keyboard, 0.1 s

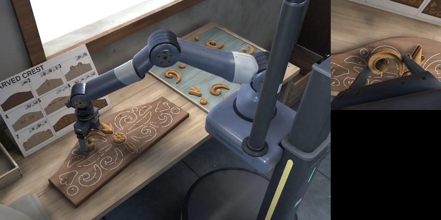R -285 1072 929, 1 100 0, 32 0 95, 94. Base. Camera 1136, 0 70 71, 100 0 0

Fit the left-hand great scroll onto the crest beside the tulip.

> f2 x10
